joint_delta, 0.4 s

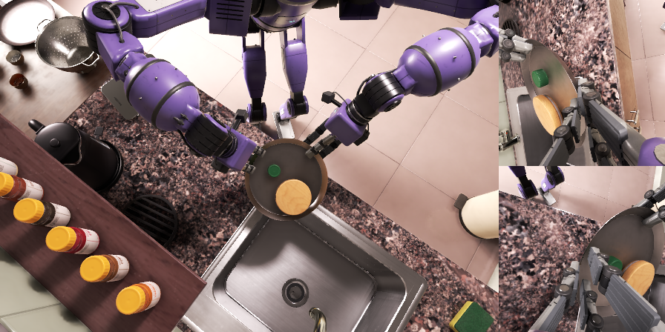R joints -43 127 79 100 129 -75 79, 534 -201 1062, -4 39 -92, 71 66 25, 9. L joints 139 72 -98 120 -72 44 -63, 536 -31 1055, 17 -52 -84, -65 58 -49, 4. Torso joints 389. Camera 804 -252 1888, -29 5 -96, 16 99 0

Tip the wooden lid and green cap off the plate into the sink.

R473619494320620396500491 L463462544309706673314496
